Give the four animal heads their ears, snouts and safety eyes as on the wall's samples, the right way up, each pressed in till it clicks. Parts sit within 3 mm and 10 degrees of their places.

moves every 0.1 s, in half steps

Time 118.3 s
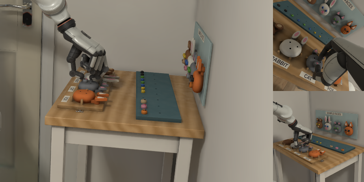C516 R465605635497600498600503496007t524545654i526584655m509564590r486560580l469559573e339500620

R543480479i499504501m500499508r499499505l500499505
R563486470500500498500i499504501m500500508r499499505l501497506
R579494463502498498500t500500501m500500508r500498509l501498507
R587496459i500501501m500499507l501499506
R589498457r500499506
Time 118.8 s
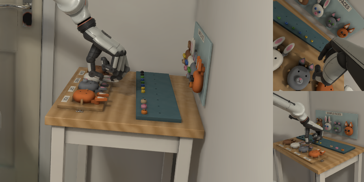C516 R485603626497600499600503497009t524545655i525589657m509562603r486557591l469555583e355498623

R589498457500500496500m500500503l501500502
R589502457r500500502l501500502
R589504457500500496500
R581512461500500496500
R569520468m499500501
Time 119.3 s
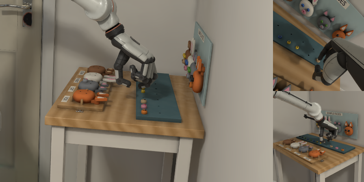C516 R508605615497600500600503498009t524545655i525589657m509562605r486557594l470555585e379501620

R545528478500500494500
R524528489
R508518496500500496500
hold
hold
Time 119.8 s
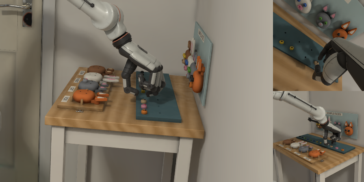C516 R513610613499600500600501498009t524545655i525589657m508562605r486557594l470555585e387503619

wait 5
R498498500
hold
hold
R504502498500496500500
R510508498500492500500
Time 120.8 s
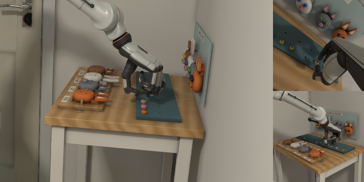C516 R514610613500600500600500500009t524545655i525589657m508562605r486557594l470555585e387503619

R510514498
R506516498502498500500
R502514498502498498500
R498512500
R496508500
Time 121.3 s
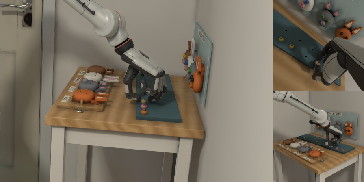C516 R515614612500600500600500503009t524545655i525589657m508562605r486557594l470555585e390504618

R498502500
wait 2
Rt500505500i500495500
R498498502
R498500502i500494500
Rt501503500i501494500
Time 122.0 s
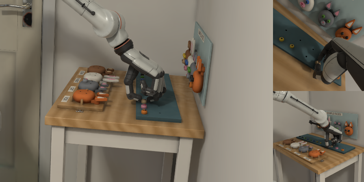C516 R515615613500600500600500503002t524549655i525584657m508562605r486557594l470555585e390504618

Ri500498500
Rt500500499i500498498m500500499l500500499
Rt501501498i501496497m500500496r500500496l500500496
Rm500500495l501500496
R498498500t500504499i500496499m500500495r500500496l501501496
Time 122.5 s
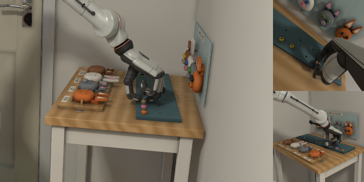C516 R515615613500600500600500503002t524549654i526582656m509562601r486557590l470556582e390504618

R498496500t500504499i500497499m500500496r500500496l501501496
R498492500t500503499i500498500m500500496r500500496
R498486500r499501497l500501498
R498478500r499502499
R500472500
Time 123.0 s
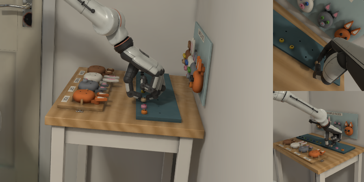C516 R515612613500600500600500503002t524549655i526582657m509562596r486558585l470557577e389504618

R496462504
R492450512500502502500
R481446531
R464454557498504502500
R451468578
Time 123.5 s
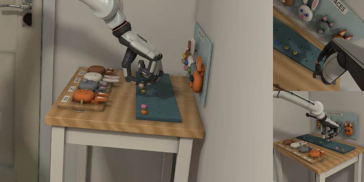C516 R511600620499600500600501501001t524549655i526582657m509562596r486558586l470557577e381501621

R447482588500502502500t501503499i501497499
R445494592500502502500i501496498r500501499
R445498592500502502500t501504498m500501498r500501498l500500499
R443498592502502502500i500495498m500501497l500501498
R445498590502504502500t500505498r500501497
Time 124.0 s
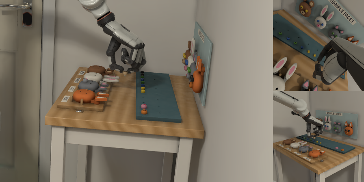C516 R496598644499600500600501498002t524549655i526582657m509563594r486559584l469558576e368499624

R445500592m500500498l501501498
R445500592502502504500i501496498
R443500592502502504500
R443500592502502504500
R443502592502502504500
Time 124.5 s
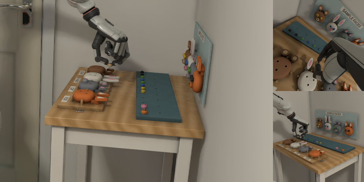C516 R481598669498600500600502495002t524549655i526582657m509563592r486560582l470559574e361498624

R445500590500502504500
R447502588500502504500
R449504586502502504500
R456508570502502504500
R470512549502502502500
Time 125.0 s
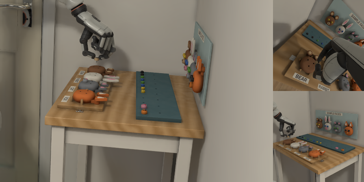C516 R467599692497600499600503492002t524549655i526582657m509563592r486560582l470559574e362498627

R483512529502502502500
R494506510
hold
R500500498502500502500t501503499i500497498
Rm500500502r500500501l500499502
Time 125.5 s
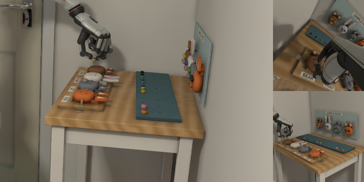C516 R465601696496600500599504491002t524549655i526582657m509563592r486560582l470559574e364498628

Rm500500503r500499502
Rr500499503l501499502
Rm500500502l501499502
R500498496
hold
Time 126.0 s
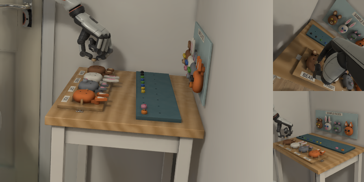C516 R465601696496600501599504491002t524549655i525582657m509562595r486559585l470557577e364498628

hold
hold
R500506496502492498500
R500512496504484496500
R500512496504488498500
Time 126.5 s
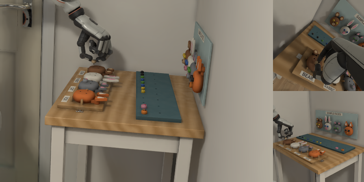C516 R465603696497600502600503498002t524549655i525582657m509562595r486559585l470557578e363498627

R500510498
R500508498
R500508498
R500510498
R500512498
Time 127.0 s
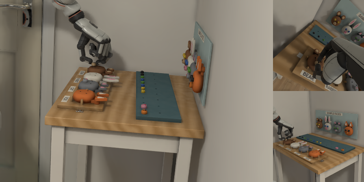C516 R465606696497600502600503498002t524549655i525582657m509562595r486559585l470557578e363498627

hold
hold
hold
R498502500t501506497i501494497m500500502r499500501
R498506500500498500500t502511495i502490495m501500500r499500499l500500499
R500512498t502515493i503486493m500501497r500501497l500501498
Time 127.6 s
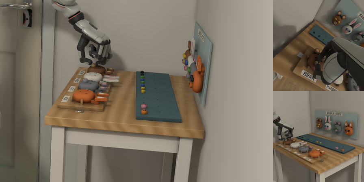C516 R465607696497600502600503499002t524549655i526582657m509562596r486558586l469557578e364498628

R500522498t502518491i503483491m500500496r500501496l501501497
R498532498t503521489i504480489m500500496r500501497l501501497
R496536498t504525487i504478488m500501497r500501497l500501497
R496536498t504527486i505476486m500501497
Rt505530485i506474485m500501498r499502498
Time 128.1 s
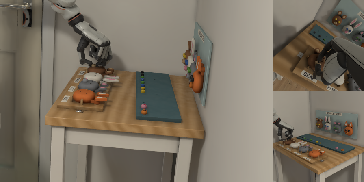C516 R466608696498600504600502499003t524548654i527581655m509564590r486560580l469559573e364498628

Rt505532484i505472483
Ri506472484
R496532498t504524489i504478489
R496516498t501508497i501492497
R496502498t500499500i499500500r500499500
R496496498i499501500
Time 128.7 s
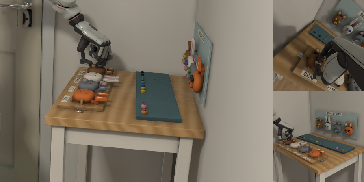C516 R466608696497600503600503499003t523548654i526582655m509564589r485561580l469559573e364499628

R498492496498500500500t500497500i500502500
R506482488t500497500i500503500r500501500
R513474474t500499500i499504500m500499503r500500502l500499502
R524478447i499504501m500499508
R535486425500500498500t501500501m500497510r500497509l501498507
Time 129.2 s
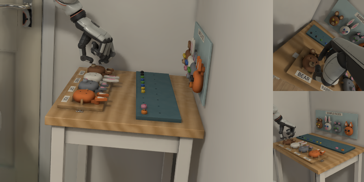C516 R468604690497600502600503499008t523545654i525586656m509563593r486560582l468558574e362498626

R543494410i500502501m500499510r500499506l501499504
R545496404m500500503r500499504
R545498402498500498500m500500503r500500503l501498504
R547498402m500500503
R547500402r500500503l501499504
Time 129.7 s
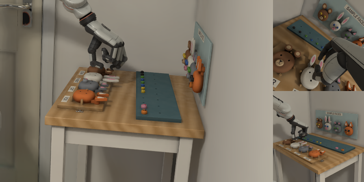C516 R481603664498600502600502500008t524545655i525588657m509561603r486558590l469555582e360498623

R547500404m499501503r500500503l501500502
R547500402l501501502
R547498402r500499502
R545500402496500498500l500500501
R545498404
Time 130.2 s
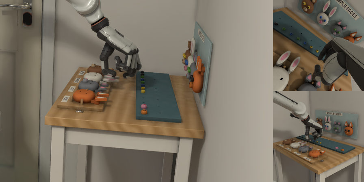C516 R494603638498600502600502500009t524545655i525589657m508562605r486557594l470556585e367498623

R545500404
R547500402
R547500402498500496500
R547502404
R543510410
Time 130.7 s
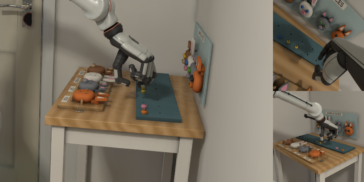C516 R507603612499600501600501500009t524545655i525589657m508562605r486557594l470555585e379501619

R537520421
R524528447
R511532472
R504520490
hold
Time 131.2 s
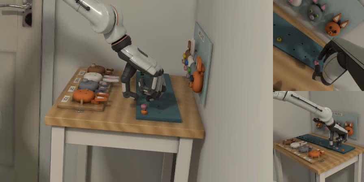C516 R513610599499600501600501500009t524545655i525589657m508562605r486557594l470555585e388504615

R498498502
hold
hold
hold
R498498502
R498496502
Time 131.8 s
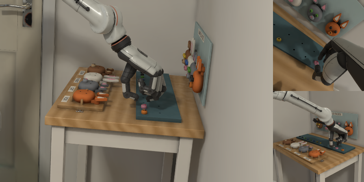C516 R513610599500600500600500500009t524545655i525589657m508562605r486557594l470555585e388504615

R498496502
hold
hold
hold
R506504500500498498500
R512510498500494498500
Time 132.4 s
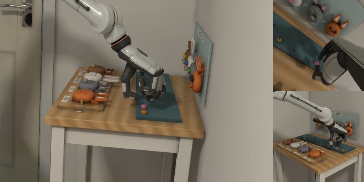C516 R514610599500600500600500501009t524545655i525589657m508562605r486557594l470555585e389504615

R510514496500494500500
R504516498500496500500
R500516500
R500514500
hold
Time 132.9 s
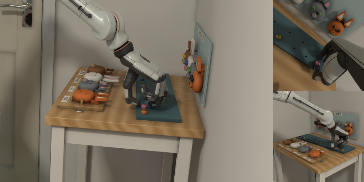C516 R515614599500600500600500504009t524545655i525589657m508562605r486557594l470555585e392505614

R498502500
hold
hold
Rt500503500i500497500
R498496500t500505500i500495500
Ri500495500
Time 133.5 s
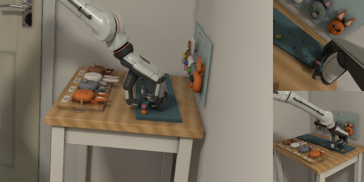C516 R515615599500600500600500504005t524548655i525586657m508562605r486557594l470555585e392505614

Rt500503500i500495500
Rt500502500i501495500
Rt500498500i500498500
Rt500500499i500498498m500500499r500500499l500500499
Rt500503498i500497497m500499495r500500496l501500496
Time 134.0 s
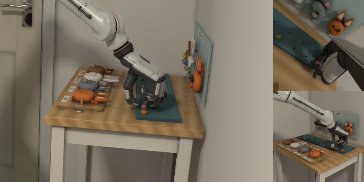C516 R515614599500600500600500504002t524548655i526582657m508562605r486557594l470555585e392505614

Rt501503498r500500496l501501496
R498498500t501504499i501496499m500500495r500500496l501501496
R498494500m500500495r500500496l501501496
R498488500t500504499r500501496
R498482500m500500496r500501496l500501497
